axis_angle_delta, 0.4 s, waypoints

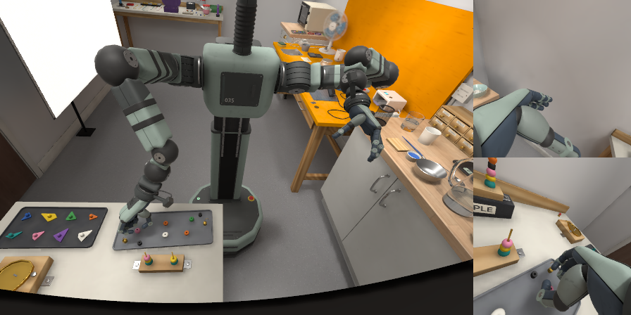R 516 -310 49, 21 11 -97, 44 -90 0, 12, tips 14 22 90, 14 57 91, 6 36 62, -8 34 55. L 456 260 351, 60 -61 -52, -68 -73 7, 81, tips 13 10 103, 18 -89 104, 3 -89 105, -11 -90 102. Base. Camera 861 -95 682, -72 11 -68, 7 99 9

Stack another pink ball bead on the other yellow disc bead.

right position: -3.5 -1.6 -2.0; rotation: 0.44 -0.90 0.00 6.1; gripper: 1.3; thumb: 0.0 0.0 0.0; index: 0.0 0.0 0.0; middle: 0.0 0.0 0.0; ring: 0.0 0.0 0.0
left position: 0.0 0.0 0.0; rotation: -0.12 0.83 0.54 0.1
base: 0.0 0.0 0.0
